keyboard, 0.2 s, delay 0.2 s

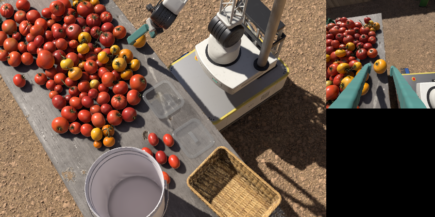R -227 1788 1232, -33 87 35, 89 17 43, 96. Camera 1895, -6 91 41, 100 7 0

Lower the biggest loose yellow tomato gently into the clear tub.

-
